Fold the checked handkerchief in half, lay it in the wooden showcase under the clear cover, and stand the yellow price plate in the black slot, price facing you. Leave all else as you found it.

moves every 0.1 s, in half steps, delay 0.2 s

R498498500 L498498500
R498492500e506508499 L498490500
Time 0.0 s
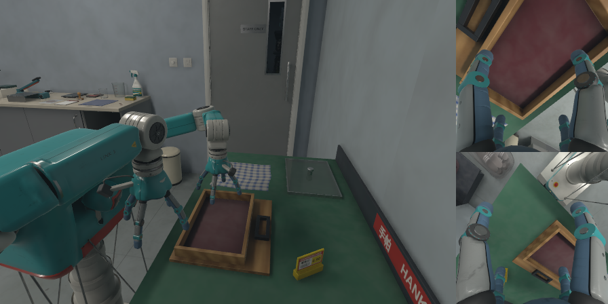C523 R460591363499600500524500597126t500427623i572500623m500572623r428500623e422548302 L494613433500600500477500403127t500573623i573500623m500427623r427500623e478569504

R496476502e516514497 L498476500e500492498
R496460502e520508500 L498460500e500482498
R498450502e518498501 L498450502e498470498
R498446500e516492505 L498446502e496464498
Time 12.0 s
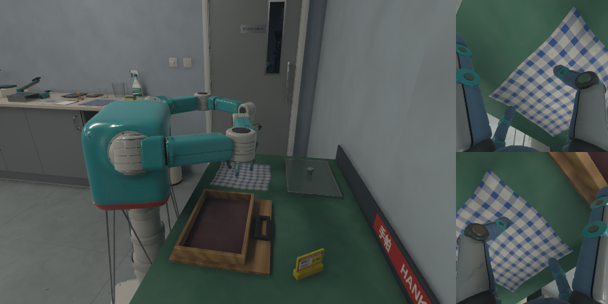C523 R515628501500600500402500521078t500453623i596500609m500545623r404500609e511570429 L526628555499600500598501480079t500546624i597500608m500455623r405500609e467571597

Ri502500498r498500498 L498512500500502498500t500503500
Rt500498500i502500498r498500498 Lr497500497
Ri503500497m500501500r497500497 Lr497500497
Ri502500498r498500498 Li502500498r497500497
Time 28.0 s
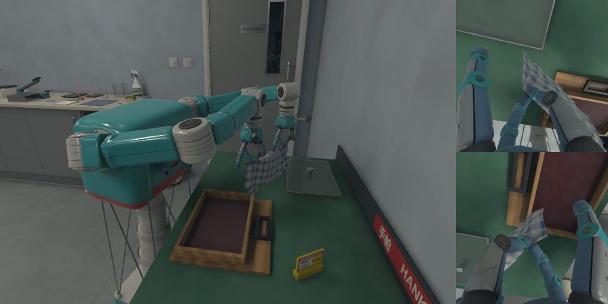C523 R522593452499600500426499568000t500490621i575500622m500503620r424500622e480553393 L560593492500600500574500432000t500502624i578500621m500490624r424500622e530556555

R492502471500494500500 L481502475500494500500
R487506447500486500500 L464506461500486500500
R476508428500478500500 L442508446500478500500
R470510415500474500500 L427510438500472500500
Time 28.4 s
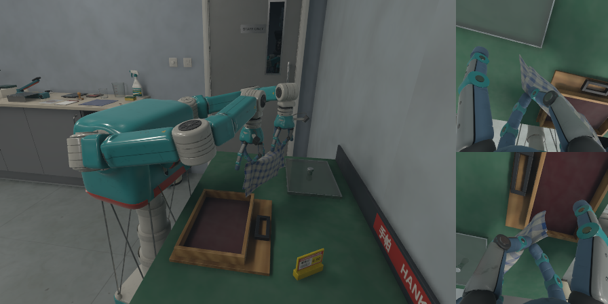C523 R521594448499600500424499565000t500490621i575500622m500503620r424500622e480553391 L558594489500600500576500435000t500502624i578500621m500490624r424500622e530556555

R470512409500472500500 L421514433500472500500
R473514406500470500500 L420514431500470500500
R471514404498470501500e453510416 L420514432500468500500
R468512403498470501500e448508418 L420514431500468500500
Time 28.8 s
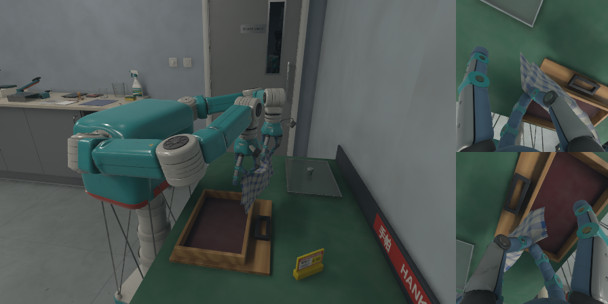C523 R515597429500600501412500548000t500490621i575500622m500503620r424500622e475557374 L542597475500600500587500451000t500502624i578500621m500490624r424500622e532557547

R469512405500470500500 L420512431500470500500
R472520410500472500500 L426520434500472500500
R477544432498478501500 L442544452500478500500
R484566459498486501500 L463566472500486500500
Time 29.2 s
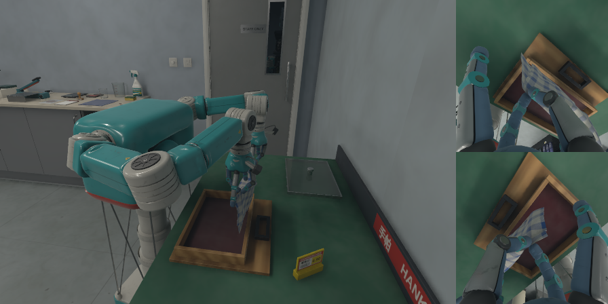C523 R510600410500600500404500530000t500490621i575500622m500503620r424500622e464560356 L527600461500600500596500470000t500502624i578500621m500490624r424500622e533558533

R491574484 L480574490
R491566497500498500500 L487566500498498501500
R480548504 L478550505
R469532508 L469532508
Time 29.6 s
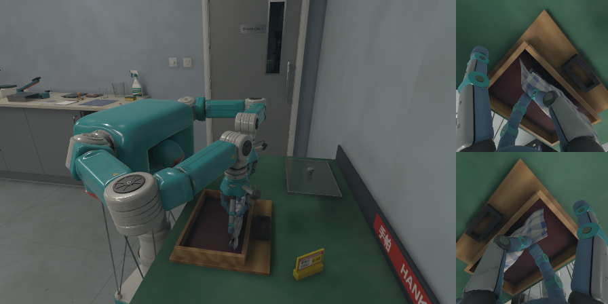C523 R506613400500600500402500518000t500490621i575500622m500503620r424500622e457568348 L518613454500600501598500482000t500502624i578500621m500490624r424500622e532564524

R463528508 L463526508
R462528506 L463526508
R463526508 L463528508
R463526508 L463528508
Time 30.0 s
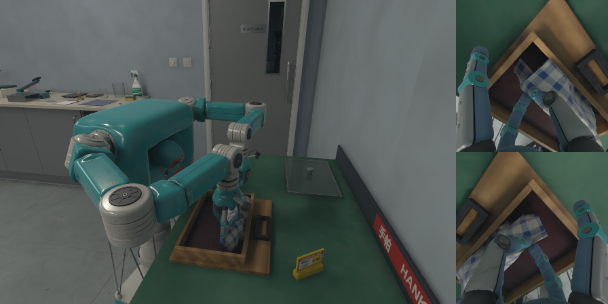C523 R499623401500600500402500518000t500490621i575500622m500503620r424500622e454573346 L511623455500600500598500482000t500502624i578500621m500490624r424500622e532569525

R462526506 L463526508
R462528506 L462526506
R465528508 L463528508
R465526508 L465528508
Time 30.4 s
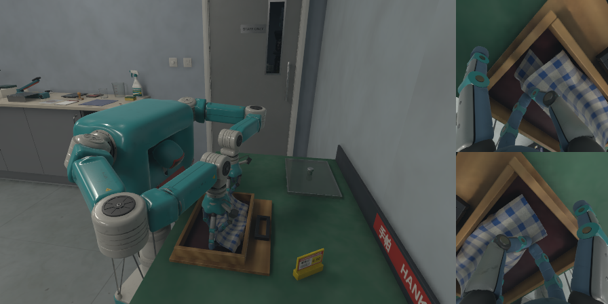C523 R491630402500600500402500518000t500490621i575500622m500503620r424500622e450577343 L503630457500600500598500482000t500502624i578500621m500490624r424500622e532574524

R463526508 L463526508
R463528508 L465526508
R468526506 L466524507
R474518504 L472520505
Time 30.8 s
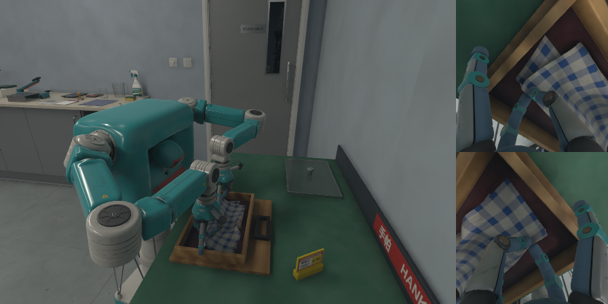C523 R483636404500600500402500518000t500490621i575500622m500503620r424500622e447581342 L495637458500600500598500482000t500502624i578500621m500490624r424500622e531578522

R484508503 L484510503
hold
R498498501
hold
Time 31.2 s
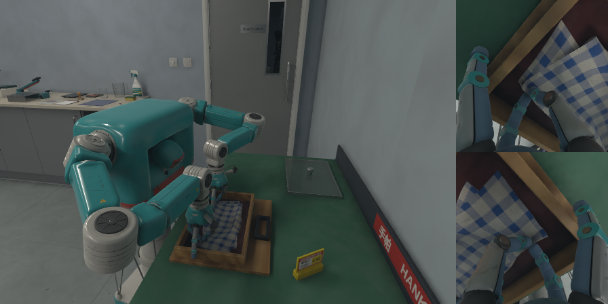C523 R479640405500600500402500518000t500490621i575500622m500503620r424500622e445584341 L491640459500600500598500482000t500502624i578500621m500490624r424500622e530582520

Rt500505498 Lt500491494i501500499m500514492
Rt500500499i506500497m500502500r494500497 Lt500499497i506500497m500507495r494500497
Rt500493501i514500492m500512503r488500494 Lt500512499i513500492m500495498r488500493
Rt500488502i520500487m500519504r485500491 Lt500521501i513500491m500488500r482500488
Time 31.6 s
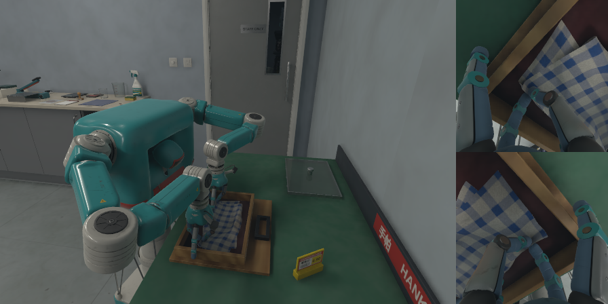C523 R479640405500600500402500518000t500490622i575500622m500503620r424500622e445584341 L491640459500600500598500482000t500502624i578500621m500490624r424500622e530582520

Ri515500490 Lt500520500i509500493m500486501
Rt500493501i509500493r490500492 Lt500512500m500490501r490500492
Ri504500497m500505500r493500494 Lt500503499r494500496
Rr495500496 Li504500497
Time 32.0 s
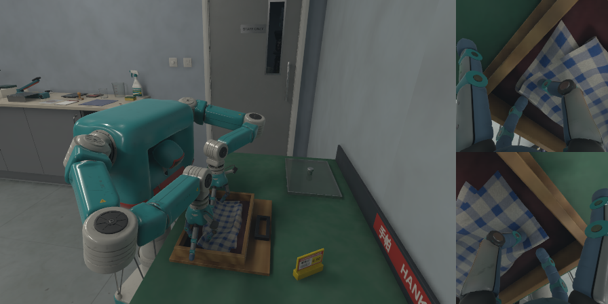C523 R479640405500600500402500518024t500480623i592500612m500518623r411500614e445584341 L491640459500600500598500482025t500519624i590500614m500482623r409500613e530582520

hold
Li504500497
R498494501 L498494501i503500497
R498478501 L498478501i503500497
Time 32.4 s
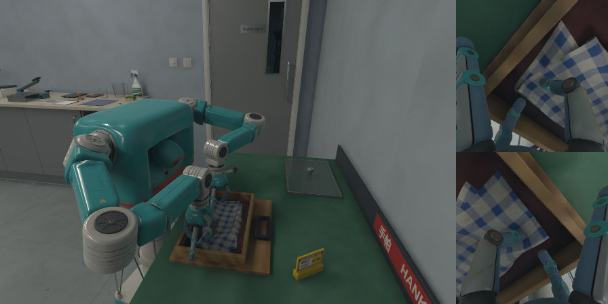C523 R479640405500600500402500518031t500477623i597500608m500522623r404500608e445584341 L491640459500600500598500482032t500523623i592500612m500477623r404500608e530582520

R500458500 L500458500i503500497
R498442501 L500442500
R498432501 L498432501502500499500i503500497
R498428501 L498428501
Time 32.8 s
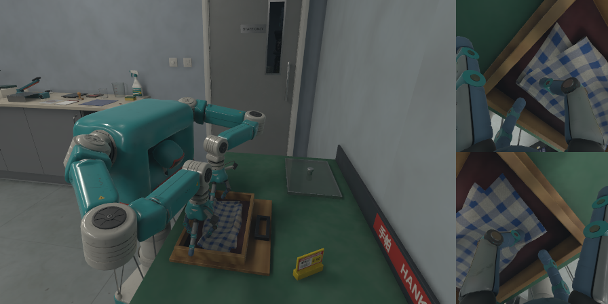C523 R479634405500600500402500518032t500477623i596500608m500522623r404500609e445581341 L491634459500600500598500482032t500523623i592500612m500477623r404500608e531579519

R498430501 L498430501i503500497
R499440503 L498440501i506500495
R499454503 L498456501
R500474500 L500476500i503500497
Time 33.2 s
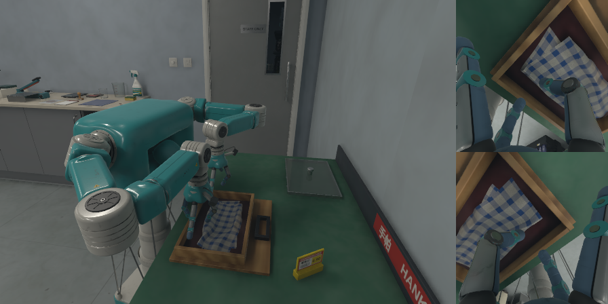C523 R479621405500600500402500518032t500477623i596500608m500522623r404500609e446573340 L491621459500600500598500482032t500523623i592500612m500477623r404500608e531570519

Li502500498
R498498501
Li502500498
L500502500t500496500m500504500
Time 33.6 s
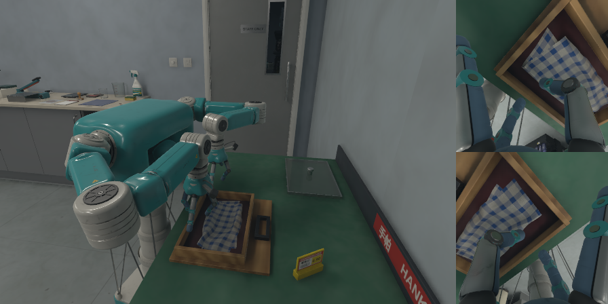C523 R479615405500600500402500518032t500477623i596500608m500522623r404500609e447569340 L491615459500600500598500482032t500523623i594500610m500477623r404500608e531567518

L513516496500504500500
L527532491500508500500t500496500m500505500
L537544490500510500500t500496500m500505500
L540550489500510500500t500496499i502500498m500506498r501500501
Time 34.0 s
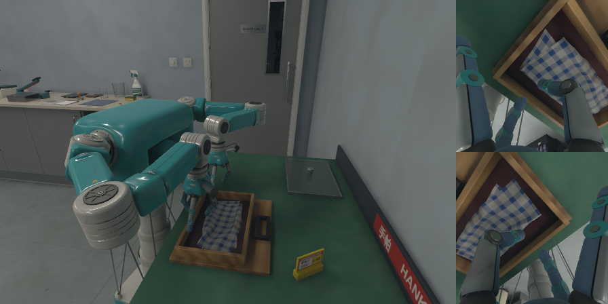C523 R479615405500600500402500518032t500477623i596500608m500522623r404500609e447569340 L493618458500600500598500480026t500519623i594500611m500480623r404500608e532568519

L542552486498510501500t500487494i500500499m500518490r504500504
L538554487498510501500t500497499i502500498m500506498r500500501
L525556492499506498500t500492496i501500499m500513494r503500503
L511556496499504498500t500502502i504500497m500497503r499500499
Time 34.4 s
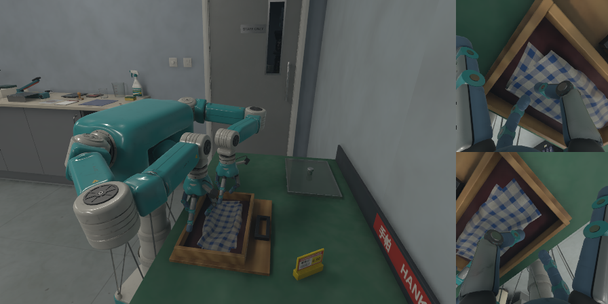C523 R479615405500600500402500518032t500477623i596500608m500522623r404500609e447569340 L501628455500600500596500473013t500514621i593500611m500488621r404500609e532574521

L504544499t500505503m500491505r498500498
L500530500t500507504
L498520501i503500497
L498514501i503500497r497500497
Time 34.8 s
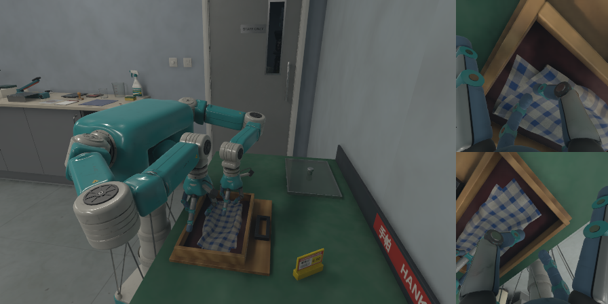C523 R479615405500600500402500518032t500477623i596500608m500522623r404500609e447569340 L505641454500600500595500470010t500513622i594500611m500490621r406500610e531581522

L498506501
Li502500498
Lt500502501
Lm500498501r498500498
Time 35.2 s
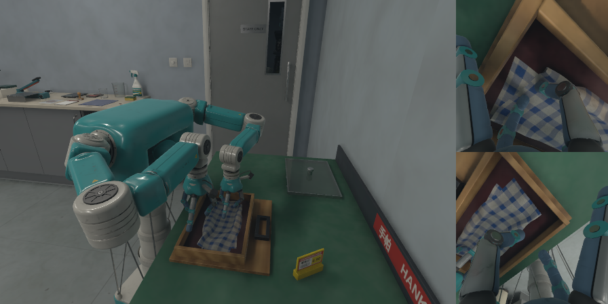C523 R479615405500600500402500518032t500477623i596500608m500522623r404500609e447569340 L505643454500600500595499470016t500514623i594500611m500485623r406500610e531583522

L499504503500498500500
L497504509500492500500i502500498
L495504516501486502500t500503501r497500497
L495504523503484501500m500497501e503498516
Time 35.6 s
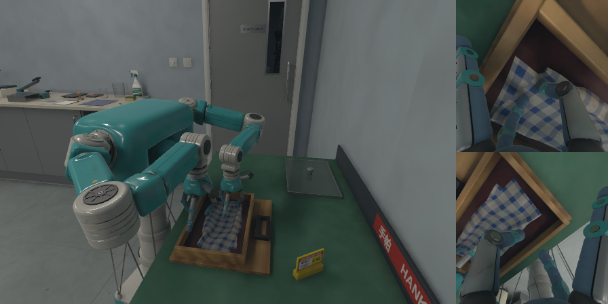C523 R479615405500600500402500518032t500477623i596500608m500522623r404500609e447569340 L505643454501600500596499471016t500515623i593500611m500485623r406500610e531583522

L496504525503484501500i502500498
L496504525502482499500
L495504523500482500500i504500496m500496502
L495504523501484502500t500503502
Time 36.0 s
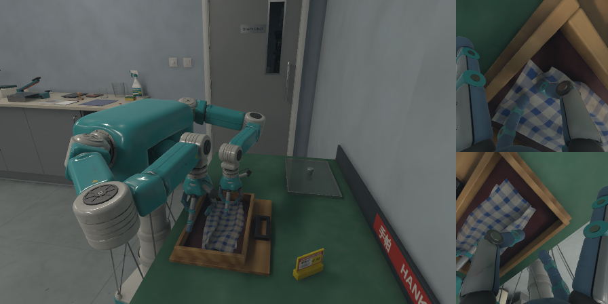C523 R479615405500600500402500518032t500477623i596500608m500522623r404500609e447569340 L504643458500600500598500482016t500515622i592500612m500486622r406500610e531582525

L495500523503486501500
L497486516503490501500m500495502
L498468507
L498442501t500500499m500499500
